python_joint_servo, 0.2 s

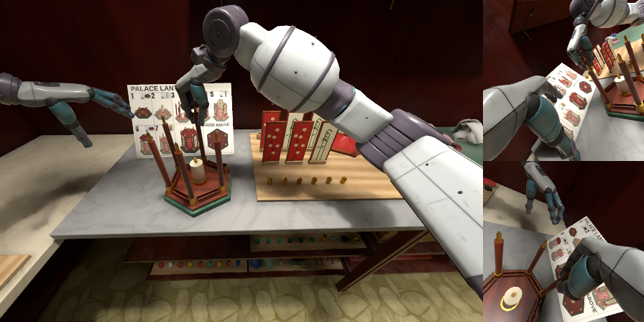R joints 120 21 -62 96 76 -80 14, 758 129 214, 0 2 -100, 55 84 1, 2, tips 22 42 153, 25 73 155, 9 56 78. L joints 111 82 -61 106 115 -50 -28, 725 395 206, 25 -24 -94, -66 66 -35, 119, tips 22 14 152, 30 -130 154, 6 -130 154. Torso joints 273. Base. Head -1 39. Camera 266 -2 433, 78 -2 -63, -2 -100 0
right.servo_j([2.086, 0.359, -1.077, 1.668, 1.331, -1.388, 0.252])
right.gripper.move(0.002)
right.move_thumb(0.022, 0.042, 0.153)
right.move_index(0.025, 0.073, 0.155)
right.move_middle(0.009, 0.056, 0.078)
left.servo_j([1.938, 1.430, -1.071, 1.851, 2.003, -0.872, -0.480])
left.gripper.move(0.119)
left.move_thumb(0.022, 0.014, 0.152)
left.move_index(0.030, -0.130, 0.154)
left.move_middle(0.006, -0.130, 0.154)
torso.move(0.273)
base.move(0.000, 0.000, 0.000)
head.move(-0.024, 0.676)

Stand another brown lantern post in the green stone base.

right.servo_j([2.072, 0.364, -1.084, 1.683, 1.312, -1.376, 0.256])
right.gripper.move(0.000)
right.move_thumb(0.024, 0.052, 0.151)
right.move_index(0.026, 0.063, 0.152)
